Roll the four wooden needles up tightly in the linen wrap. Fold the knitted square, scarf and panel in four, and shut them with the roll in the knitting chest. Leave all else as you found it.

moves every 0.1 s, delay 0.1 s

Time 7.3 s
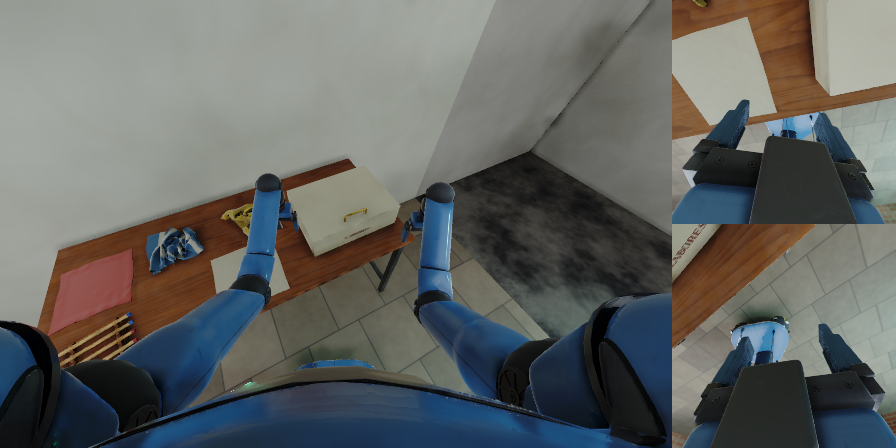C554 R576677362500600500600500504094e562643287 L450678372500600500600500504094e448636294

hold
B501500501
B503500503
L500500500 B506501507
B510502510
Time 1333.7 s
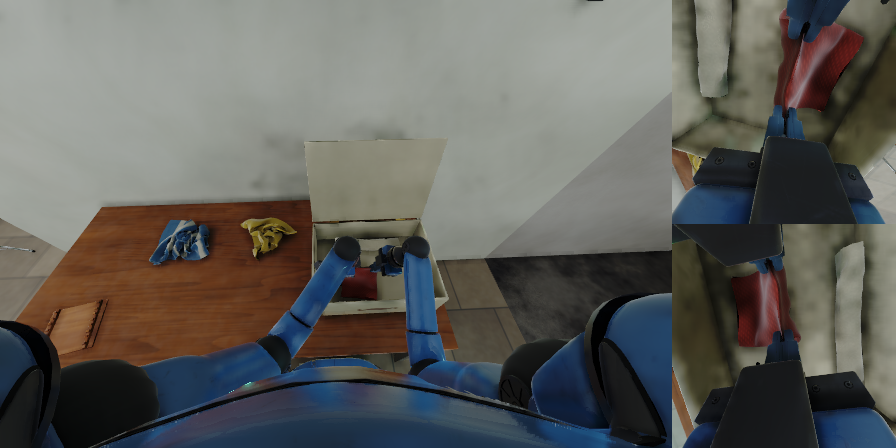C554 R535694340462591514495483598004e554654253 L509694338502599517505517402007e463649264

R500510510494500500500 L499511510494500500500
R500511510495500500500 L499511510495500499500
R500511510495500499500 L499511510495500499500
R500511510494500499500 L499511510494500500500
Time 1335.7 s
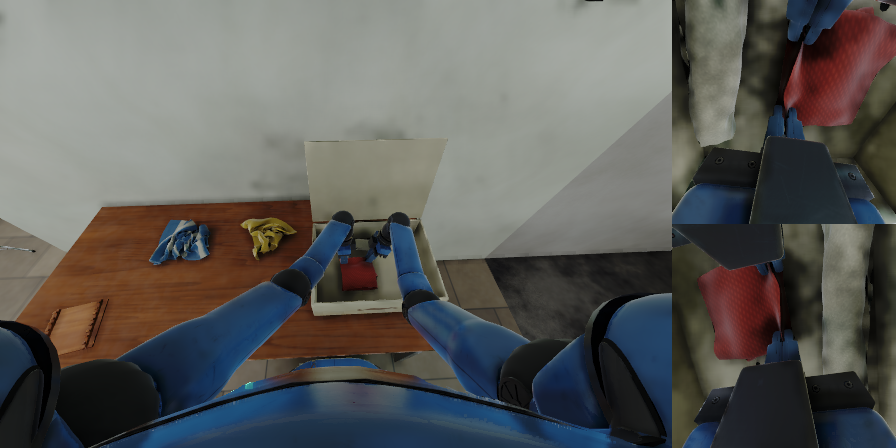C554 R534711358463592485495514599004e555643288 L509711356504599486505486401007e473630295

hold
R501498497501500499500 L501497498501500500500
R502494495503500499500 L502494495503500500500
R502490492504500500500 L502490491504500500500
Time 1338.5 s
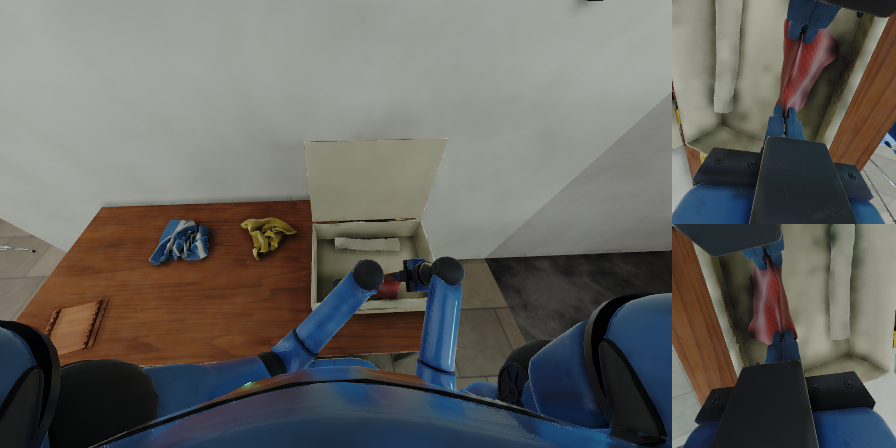C554 R552684326470590531495466594004e552654234 L527684325512593534505534406007e463652254

R494510508497500500500 L494510508497500500500
R493508510498500500500 L492508510498500500500
R492506511498499500500 L492506511498500500500
R492505512498500501500 L491506511497500501500
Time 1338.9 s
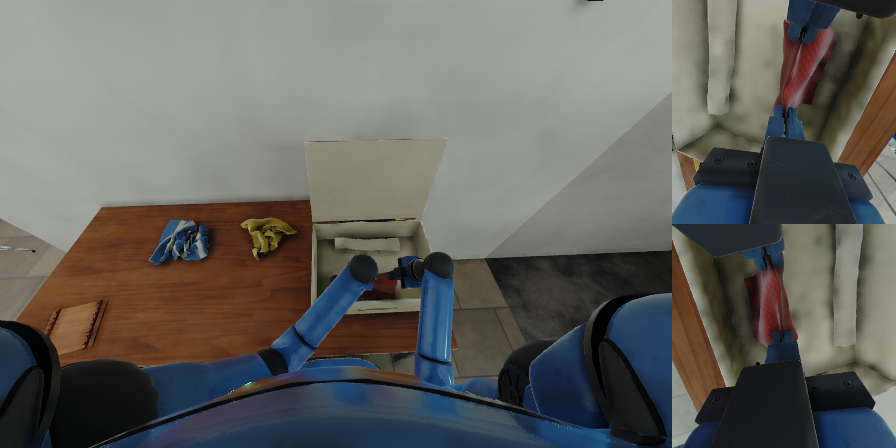C554 R549688330470592527495471595004e553654238 L524688329512595530505530405007e463651256

R492505512497500501500 L491505512497500501500
R492505511497500501500 L491504512497500501500
R492504511497500501500 L491504512497499501500
R492503512497499501500 L491504511496499501500
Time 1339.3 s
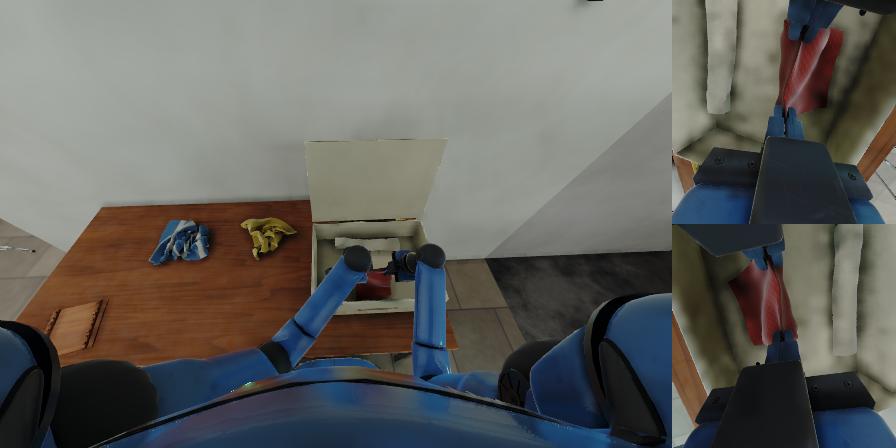C554 R546690335469592522495475597004e554654245 L520690334510596525505525403007e464650260

R491503512496499501500 L491503511496500501500
R491503511496500501500 L491503512496500501500
R492503511496500500500 L491504511496500501500
R492504511496500501500 L491504511496500501500
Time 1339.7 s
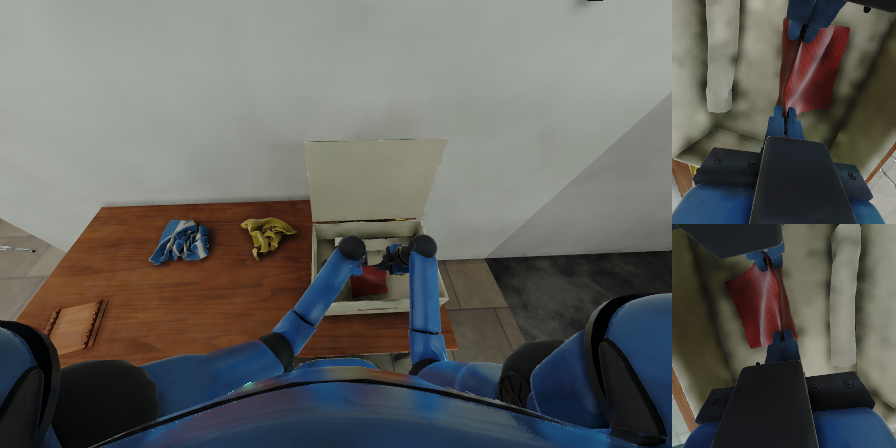C554 R542692341467593517495481598004e555654253 L516692339509598519505519402007e465649264

R492504512496500501500 L491504511496499501500
R493505512496500501500 L492505511496499501500
R493506511495500501500 L493506512496500502500
R494507511495500501500 L493507511495500502500
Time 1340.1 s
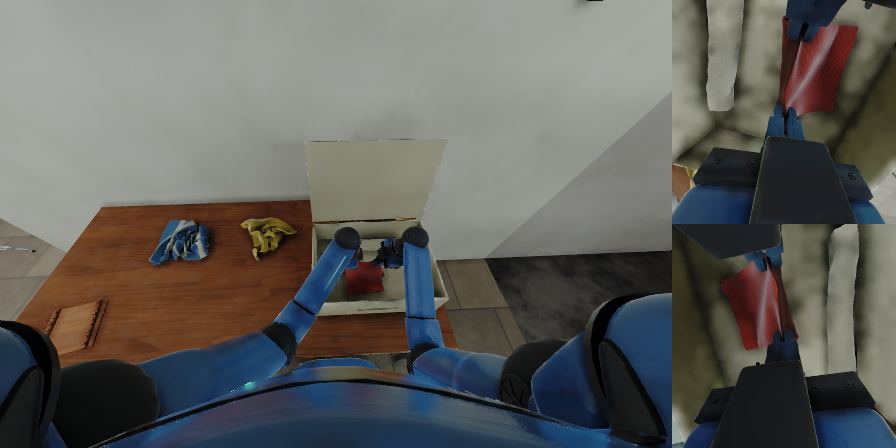C554 R538694346466593511495487599004e555653261 L513694344507599514505513401007e466647270

R495507511495500501500 L494507511495500501500
R495508510495500501500 L494508511495500501500
R495508510495500501500 L495508511495500501500
R496509510496500501500 L495509510495500501500
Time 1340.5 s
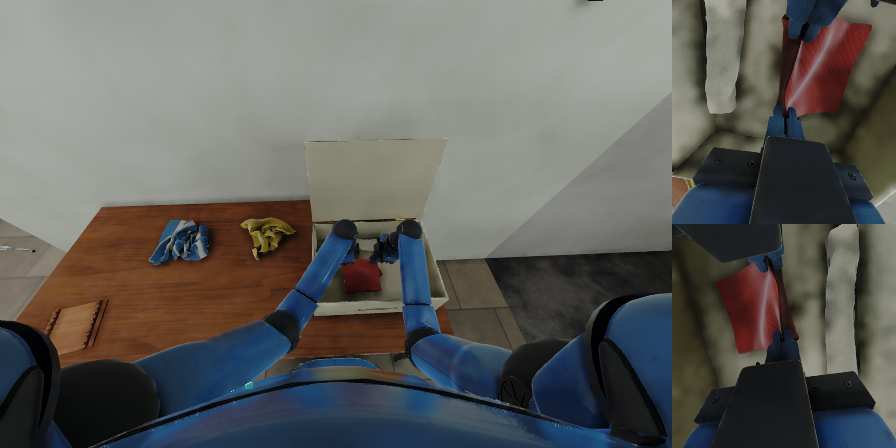C554 R536698351464593504495494600004e555651269 L510698349506600506505506400007e468644276

R497510510496500501500 L496510509496499501500
R498510509495500501500 L497511509496499501500
R498510509495500500500 L498511509495500501500
R498511509495500500500 L498511509495500501500
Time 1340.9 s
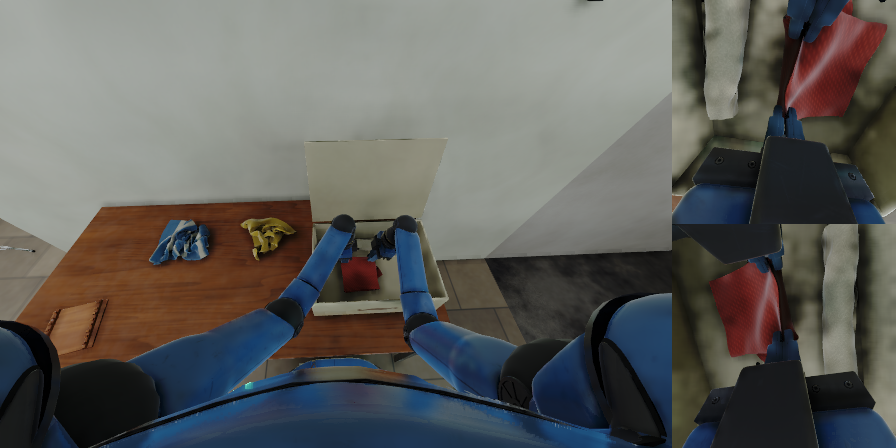C554 R534703355463593497495501600004e555648277 L509703354504600499505499400007e470639283

R499511509495500500500 L498510509495500501500
R499511509494500500500 L499511510494500500500
R499510509494500500500 L499511509494500500500
R499510508495500500500 L500510508495500500500
